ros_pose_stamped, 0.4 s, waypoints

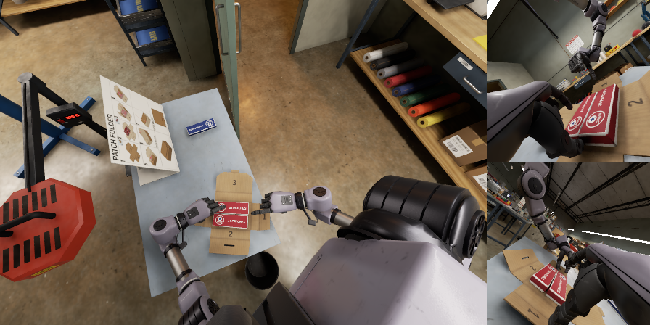R 200 -158 84, 39 44 -81, 54 61 59, 61, tips 15 -6 125, 25 98 126, 5 43 74, -11 40 66, -27 37 59. L 347 -29 40, -17 -56 -81, 23 78 -59, 37, tips 15 -11 124, 24 -82 126, 5 -44 75, -11 -40 66, -27 -37 59. Base. Camera 199 -40 839, 25 -26 -93, -72 -69 0
right_pose: {position: {x: 0.2002, y: -0.1581, z: 0.0842}, orientation: {x: 0.338, y: 0.889, z: 0.288, w: 0.108}}
right_gripper: {position: 0.0611}
right_thumb: {thumb_x: 0.0147, thumb_y: -0.0056, thumb_z: 0.1249}
right_index: {index_x: 0.0252, index_y: 0.0979, index_z: 0.1259}
right_middle: {middle_x: 0.0050, middle_y: 0.0432, middle_z: 0.0737}
right_ring: {ring_x: -0.0113, ring_y: 0.0402, ring_z: 0.0659}
right_little: {little_x: -0.0270, little_y: 0.0375, little_z: 0.0594}
left_pose: {position: {x: 0.3469, y: -0.0294, z: 0.0404}, orientation: {x: -0.138, y: -0.941, z: 0.305, w: 0.043}}
left_gripper: {position: 0.0370}
left_thumb: {thumb_x: 0.0152, thumb_y: -0.0109, thumb_z: 0.1240}
left_index: {index_x: 0.0237, index_y: -0.0823, index_z: 0.1256}
left_middle: {middle_x: 0.0050, middle_y: -0.0435, middle_z: 0.0746}
left_ring: {ring_x: -0.0113, ring_y: -0.0401, ring_z: 0.0661}
left_little: {little_x: -0.0270, little_y: -0.0374, little_z: 0.0591}
base: {forward: 0.0000, left: 0.0000, turn_left: 0.000}

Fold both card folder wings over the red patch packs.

right_pose: {position: {x: 0.1999, y: -0.1707, z: 0.0700}, orientation: {x: 0.342, y: 0.888, z: 0.287, w: 0.110}}
right_gripper: {position: 0.0608}
right_thumb: {thumb_x: 0.0148, thumb_y: -0.0048, thumb_z: 0.1249}
right_index: {index_x: 0.0251, index_y: 0.0971, index_z: 0.1259}
right_middle: {middle_x: 0.0050, middle_y: 0.0431, middle_z: 0.0733}
right_ring: {ring_x: -0.0113, ring_y: 0.0402, ring_z: 0.0660}
right_little: {little_x: -0.0271, little_y: 0.0377, little_z: 0.0593}
left_pose: {position: {x: 0.3467, y: -0.0289, z: 0.0350}, orientation: {x: -0.142, y: -0.941, z: 0.305, w: 0.045}}
left_gripper: {position: 0.0371}
left_thumb: {thumb_x: 0.0156, thumb_y: -0.0114, thumb_z: 0.1240}
left_index: {index_x: 0.0236, index_y: -0.0825, index_z: 0.1256}
left_middle: {middle_x: 0.0050, middle_y: -0.0442, middle_z: 0.0743}
left_ring: {ring_x: -0.0113, ring_y: -0.0403, ring_z: 0.0650}
left_little: {little_x: -0.0267, little_y: -0.0371, little_z: 0.0597}
